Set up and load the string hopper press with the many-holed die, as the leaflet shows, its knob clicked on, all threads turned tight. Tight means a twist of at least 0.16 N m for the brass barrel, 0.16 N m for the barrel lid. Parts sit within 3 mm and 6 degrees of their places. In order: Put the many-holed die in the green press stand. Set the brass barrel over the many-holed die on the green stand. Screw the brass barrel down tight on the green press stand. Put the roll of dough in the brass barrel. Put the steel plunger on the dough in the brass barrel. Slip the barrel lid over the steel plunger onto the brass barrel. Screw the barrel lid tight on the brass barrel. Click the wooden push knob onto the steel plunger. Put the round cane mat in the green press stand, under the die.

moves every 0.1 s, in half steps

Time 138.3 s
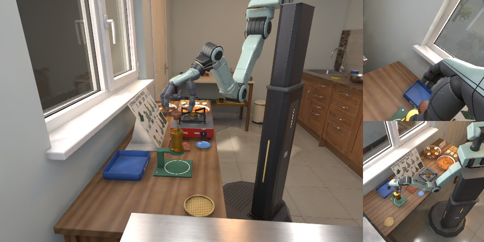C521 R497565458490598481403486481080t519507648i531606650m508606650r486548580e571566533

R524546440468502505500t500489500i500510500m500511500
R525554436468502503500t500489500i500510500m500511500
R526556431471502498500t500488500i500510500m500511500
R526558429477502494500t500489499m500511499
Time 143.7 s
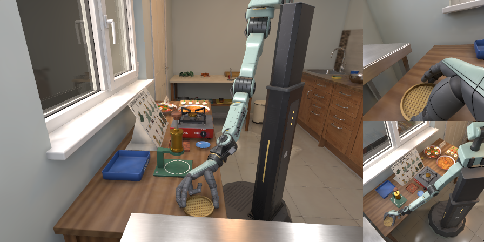C521 R514636405499570429400493495100t522498650i531613651m508621650r486549574e576556515

R499490502r500501497
R500476503r500501497
R503468502499502502500
R507470513500506500500t500508501r500501497
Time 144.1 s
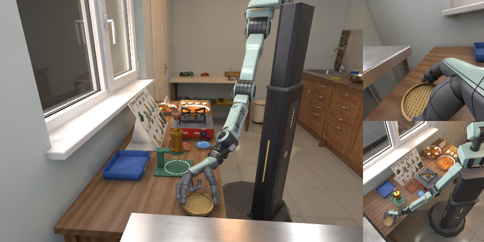C521 R514632405498571429400493496099t519498649i531612651m508621649r486549571e579561521

R512474527500510500500
R517478536500512500500
R519478540499514502500t501508501r500502498
R527484557499518502500
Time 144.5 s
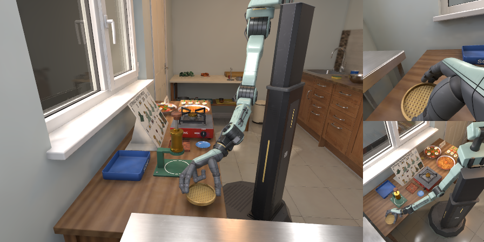C521 R518627412491571430400492505100t519498649i531612651m508621649r486551568e586571531

R535492576500524500500
R538496588500526500500
R537498592499526502500
R530502595500528500500
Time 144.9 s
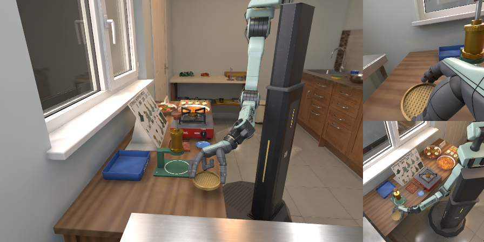C521 R525625431478571433403492523099t520499649i531612651m508621649r486552567e596580546

R523504594500528500500
R512504595500528500500
R500502597500528500500
R490502597500528500500
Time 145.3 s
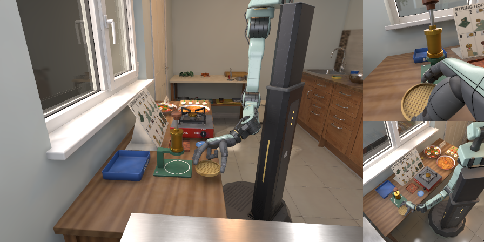C521 R528626453465571439410493543099t520499649i531612651m508621649r486552567e601585560

R482502595499530502500
R473502593500530500500
R465502590502528501500
R459502582502528501500
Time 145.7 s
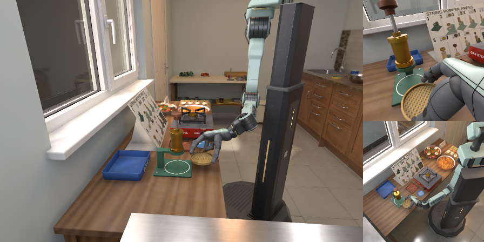C521 R523626474453571447421493561099t520499649i531612651m508621649r486552567e603586569

R454502568500526500500
R455502538500520500500
R460502509502514501500
R474500495
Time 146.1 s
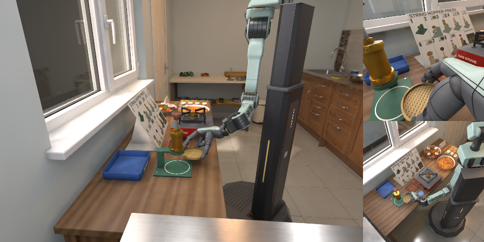C521 R513627484445571455431493572099t520499649i531612651m508621649r486552567e602586568

hold
hold
Rt500507500m499492501
hold
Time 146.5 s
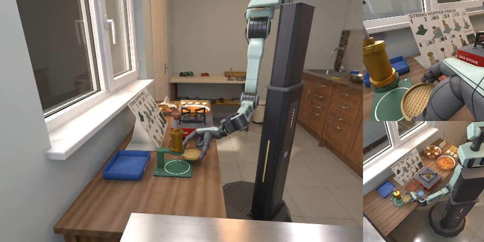C521 R512626483445571456432493573099t520499649i531612651m508621649r486552567e601586567

R491504493
R481508482t499508501i500499500m501491501
R474508475
R471510472
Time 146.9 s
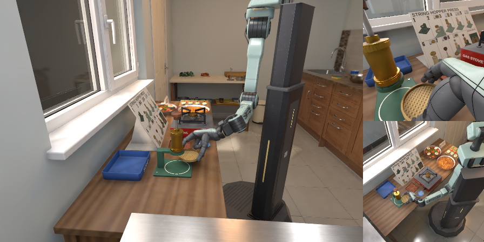C521 R508628480445571456432492573099t520498649i531612651m508621650r486552567e599585563

R466510468
R463512466
R465510467498500499500
R466508468
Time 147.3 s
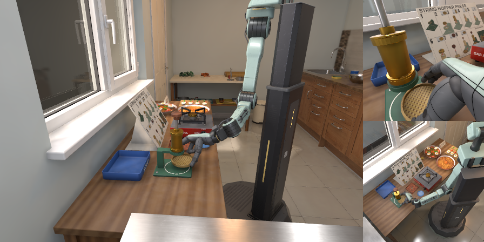C521 R500630473445571456432493573099t520498649i531611651m508621650r486552567e593582554

R471508472
R477508477
R485510486
R492512494
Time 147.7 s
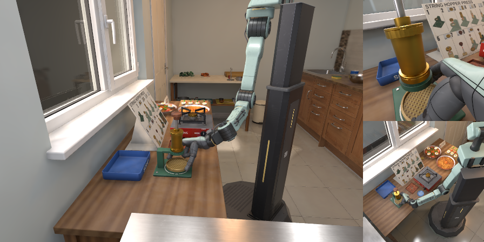C521 R495633467445571455432493573099t520498649i531611651m508621650r486552567e589579547

R497508498
hold
hold
R500500500t500508501m500493501
R500500500500502500500t500503500m500497500
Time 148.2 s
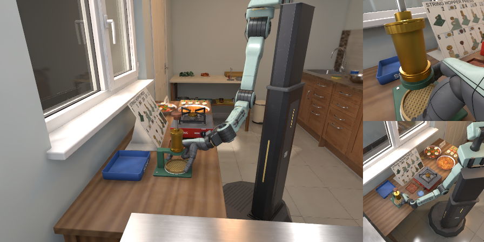C521 R494634467445571455432493573099t520498649i531611651m508621650r486552567e589579546

Rt500499500m500500499
R500500500500498500500i500501500m500501500
R500500500t500499500i500502500
Ri500502500m500501500
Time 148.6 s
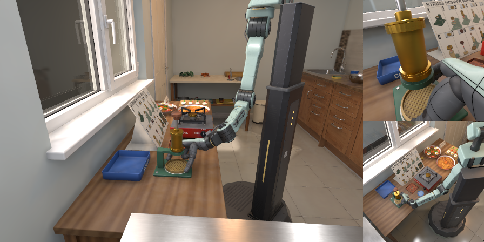C521 R494634467445571455432493573102t520496649i531612651m508622650r486552567e588579546

R499498502t500498500i500503500m500502500
R499496504t500493499i500506500m500503500r500499502
R506490512t500492499i500508499r500498506
R518484519i500508498r500499507
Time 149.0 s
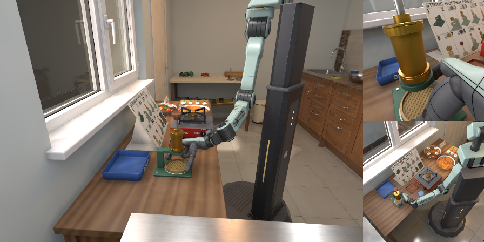C521 R495633468445571455432493573114t520490648i531620651m508625650r486551569e589579548

R532478530t499497500r500499506
R544474542i500503499r500499506
R553476552502502497500i500502500r500498505
R558474556508502493500
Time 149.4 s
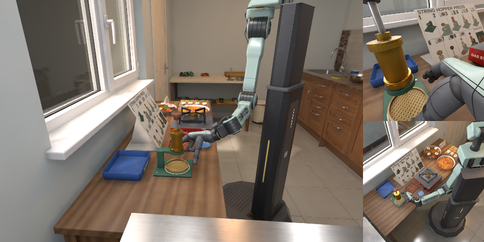C521 R504627477446572456432494573115t520487647i531625649m508625650r486549578e596584559

R555460550513500487500r500499502
R545440543518500481500
R535424533522500479500
R526418525519500482500
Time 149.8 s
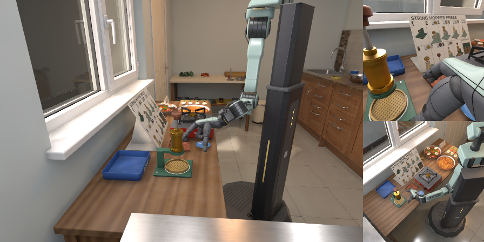C521 R515615487456583465431493572115t519487647i531626649m508625650r486548579e600585565

R519418518515500484500
R513424513513500487500
R508438506510500490500
R505454504508500493500
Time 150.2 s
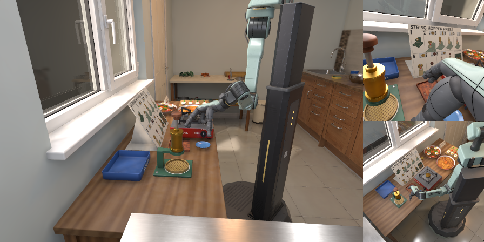C521 R519599491464589473430494572115t519487647i531626649m508625650r486548579e597584560

R502474501
hold
hold
hold
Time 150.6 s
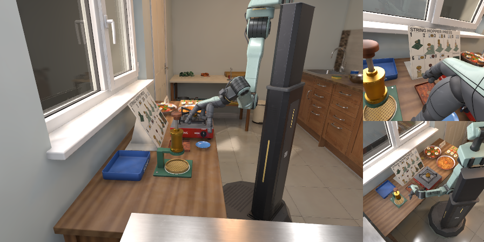C521 R519596491465590474430493571115t519487647i531626649m508625650r486548579e597584558

hold
hold
hold
hold
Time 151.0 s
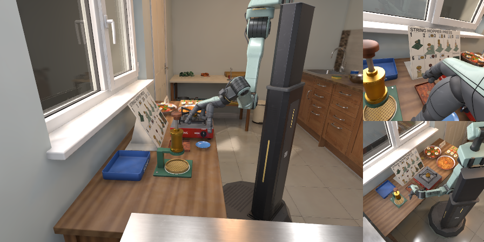C521 R519596491465590475430493571115t519487647i531626649m508625650r486548579e597584558

hold
hold
hold
hold
